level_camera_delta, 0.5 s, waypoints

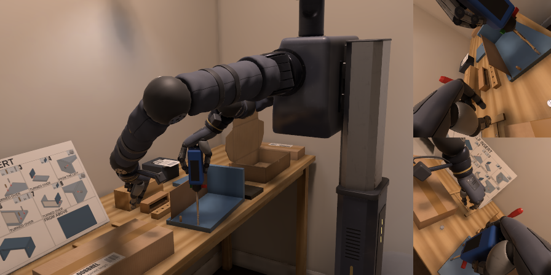R -46 372 1163, 0 100 -1, -97 0 23, 35, tips 13 21 124, 24 71 125, 7 72 125, -10 43 56, -22 42 51. L -228 460 1131, -26 94 21, -31 13 -94, 6, tips 14 -32 125, 15 -62 126, 7 -43 74, -10 -40 66, -22 -39 59. Base. Camera 569, -1 23 97, 100 4 0

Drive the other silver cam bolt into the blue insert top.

R492456513501500499485t505541484i497479494m499477491r500500500l500500500 L500500499500500500501t500500500i500500500m500500500r500500500l501501499 B500500500
